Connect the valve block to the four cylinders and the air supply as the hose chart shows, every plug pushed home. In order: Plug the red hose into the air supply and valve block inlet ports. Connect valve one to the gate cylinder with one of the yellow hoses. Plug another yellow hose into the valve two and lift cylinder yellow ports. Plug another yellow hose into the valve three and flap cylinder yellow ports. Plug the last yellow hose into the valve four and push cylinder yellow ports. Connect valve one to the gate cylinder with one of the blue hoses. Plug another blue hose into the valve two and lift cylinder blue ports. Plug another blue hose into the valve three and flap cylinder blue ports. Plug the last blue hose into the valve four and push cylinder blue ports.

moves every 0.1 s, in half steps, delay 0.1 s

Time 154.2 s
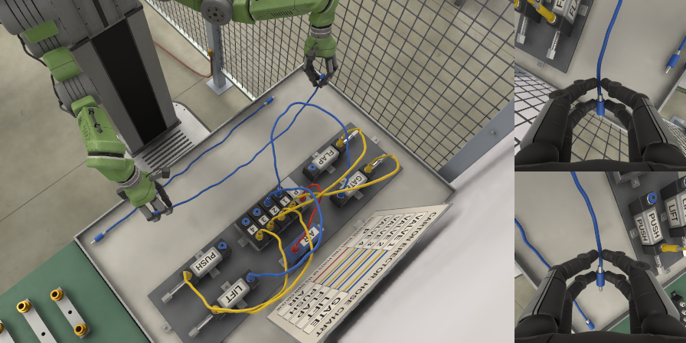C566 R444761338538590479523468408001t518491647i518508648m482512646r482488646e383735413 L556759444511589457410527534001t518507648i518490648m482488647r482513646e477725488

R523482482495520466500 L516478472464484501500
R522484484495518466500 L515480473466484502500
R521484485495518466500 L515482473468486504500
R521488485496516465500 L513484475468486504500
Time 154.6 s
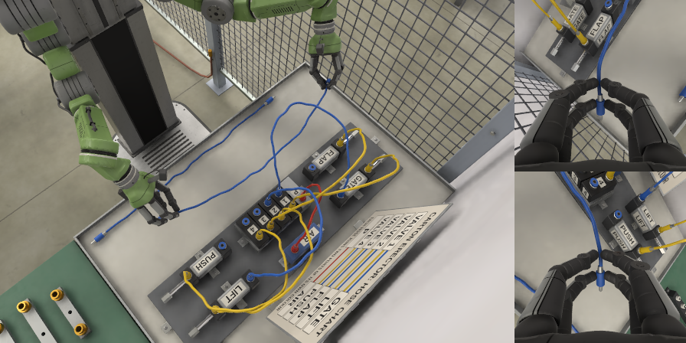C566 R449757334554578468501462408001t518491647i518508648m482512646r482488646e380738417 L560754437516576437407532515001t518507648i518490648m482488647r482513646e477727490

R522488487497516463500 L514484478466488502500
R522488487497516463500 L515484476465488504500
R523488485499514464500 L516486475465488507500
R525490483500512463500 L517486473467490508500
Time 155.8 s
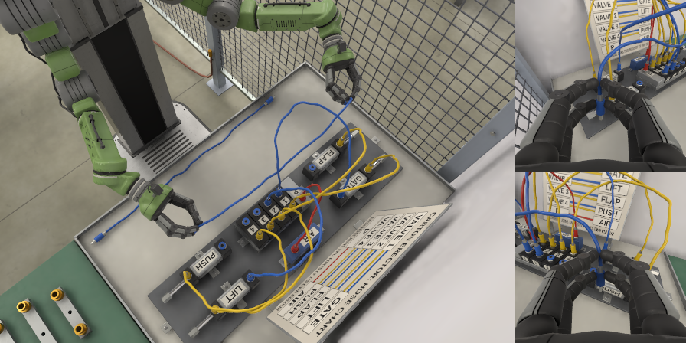C566 R467751324584523450451490413001t518491647i518508647m482512646r482488646e377745422 L571746419524525406403507477001t518507648i518490648m482488647r482513646e480733490

R531502528500522473500 L471500471484496508500
R539502541493528480500 L459498465489498502500
R553500556489520482500 L441498452490498497500
R566498566486508482500 L428500440490496497500
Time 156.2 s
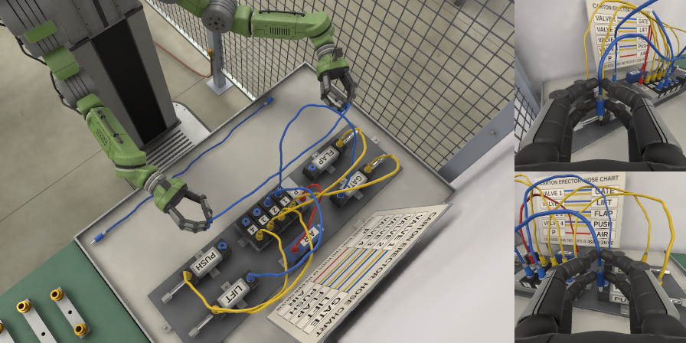C566 R475751330577508437437499422001t518491647i518508647m482512646r482488646e375744427 L565746412525516405403500475001t518507648i518490648m482488647r482513646e472737489

R564498562489496485500 L431500439492494497500
R555498553492488487500 L437498447494494498500
R552498548493486490500 L442500450494494498500
R555500550492488491500e519518491 L439508448492490497500
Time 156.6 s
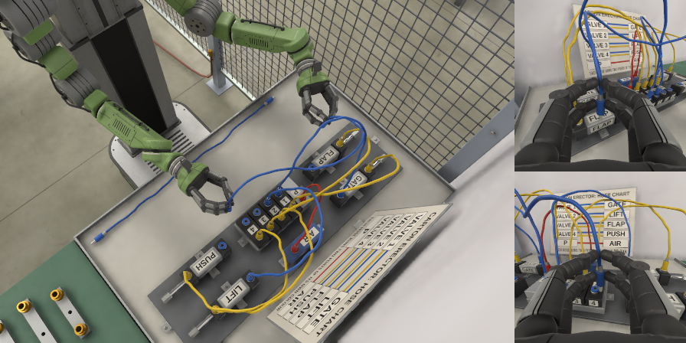C566 R488751342580495440440500420000t518491647i518507647m482512646r482487646e377749426 L551746399530511405405500470001t518507648i518490648m482489647r482513647e460739489

R557502551493492490500 L440514446488488496500
R544500532496502495500 L465516457488490496500
R525502503502516501500 L494516468491492496500
R519504487504522505500 L510514470492492497500
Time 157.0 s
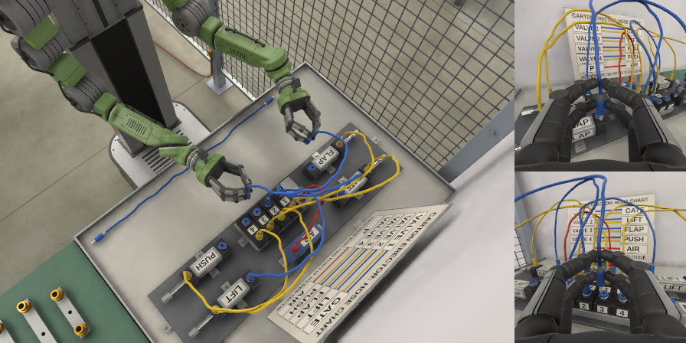C566 R499751350580489441440500420000t518491647i518507647m482512646r482487646e383744423 L542749389537503407407500463001t518507647i518490648m482489647r482513647e455742489

R527508473507526508500 L520520455492494497500
R534508463508526509500 L527522443491496496500
R525506473507518508500 L519516457
L506506485498498499500
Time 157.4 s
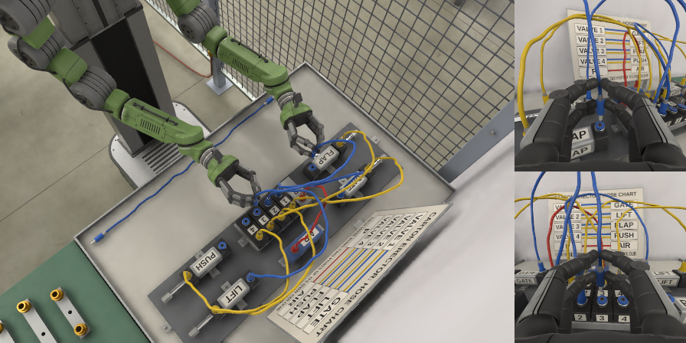C566 R505753343568495427427500432000t518491647i518507647m482512646r482487646e394737419 L547753379541497409409500459001t518506647i518490648m482489647r482513647e461744483

R496498502
hold
hold
hold
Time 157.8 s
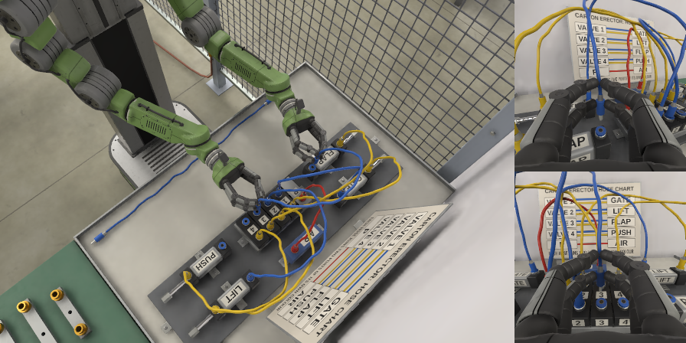C566 R505753343567497426426500433000t518491647i518507647m482512646r482487646e394737419 L547753378541497409409500459001t518506647i518490648m482489647r482513647e461744483

R500500497
R500500497 L500500497
R498498499
hold
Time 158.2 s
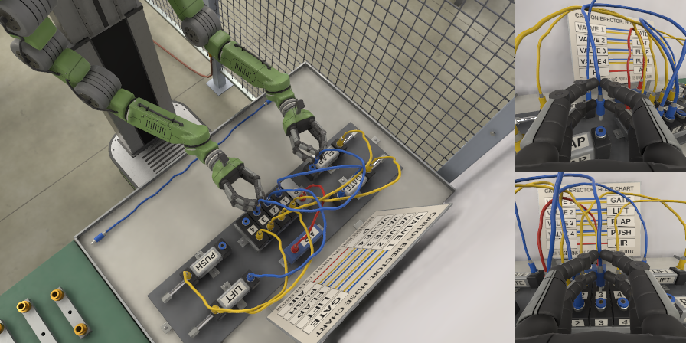C566 R505754342567497426426500433000t518491647i518507647m482512646r482487646e394737419 L547754378541497409409500459001t518506647i518490648m482489647r482513647e461744483

hold
hold
L499498502
hold
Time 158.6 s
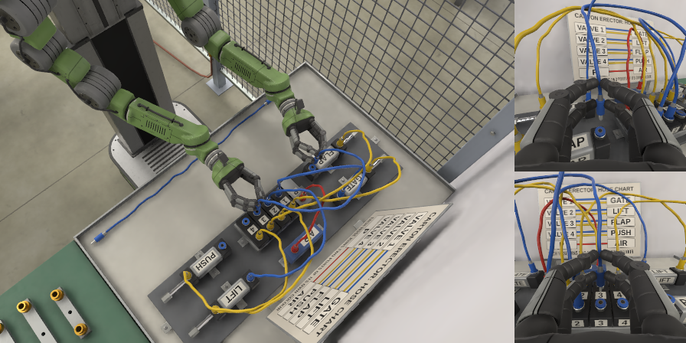C566 R505754342567497426426500433000t518491647i518507647m482512646r482487646e394737419 L547754378541497409409500459001t518506647i518490648m482489647r482513647e461744483

hold
R498514503 L499512502
R496528505 L498526503
R498528503 L498528503
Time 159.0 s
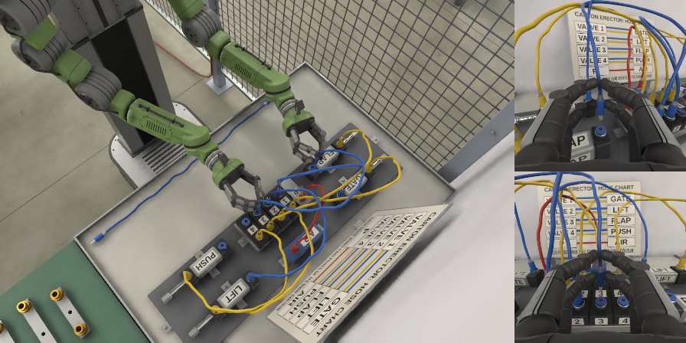C566 R505757343567497426426500433000t518491647i518507647m482512646r482487646e395738419 L547757378541497409409500459001t518506647i518490648m482489647r482513647e462745483

R499520502 L499520502
R499518502500498500500 L496518502
R496514502 L494514501
R496508502 L494508501
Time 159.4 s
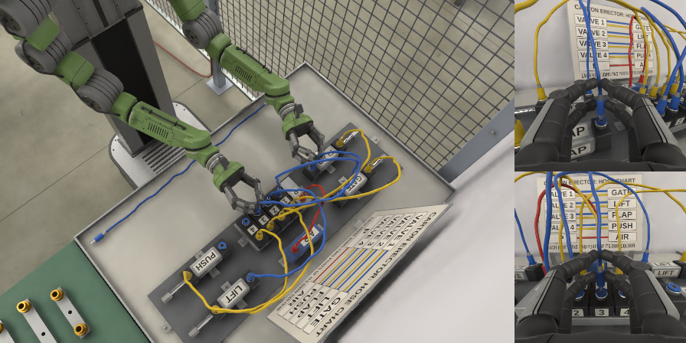C566 R505761343568497427427500432000t518491647i518507647m482512646r482488646e395739419 L547761378541496409409500459001t518506647i518490648m482489647r482513647e462746482

hold
hold
hold
hold
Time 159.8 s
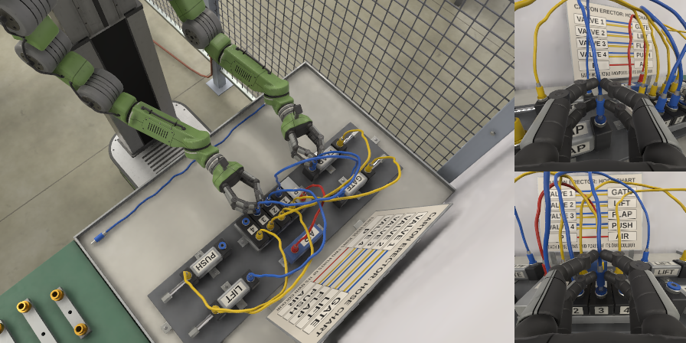C566 R505761343568496427427500432000t518491647i518507647m482512646r482488646e395740419 L547761378541496409409500459001t518506647i518490648m482488647r482513646e462746482

R497510500t500521489i500471483m500474487r500525487 L497510500t500478488i500532482m500528484r500472485
R497518500502500501500t500530481i500459470m500462476r500537476 L497518500502500501500t500469480i500543469m500540473r500460474
R497526500502500504500t500531480i500458468m500461474r500538474 L497526500503500502500t500468479i500544468m500541472r500459473
R499534502504500505500 L498528499505500504500m500541472
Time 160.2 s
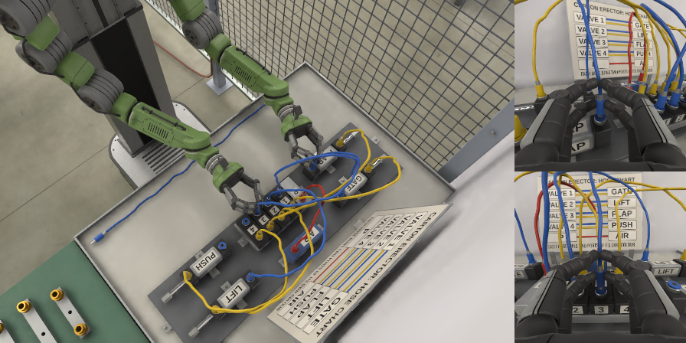C566 R505763343568497427427500432000t518492647i518506647m482511646r482488646e396740418 L547763378541497409409500459000t518506647i518490648m482489647r482512646e463746482

R499534502505500504500i500459469 L497534500508500503500
R497540500505500506500 L498540503
R497542500505500506500 L499542502506500505500r500460473
R500538500 L501536498
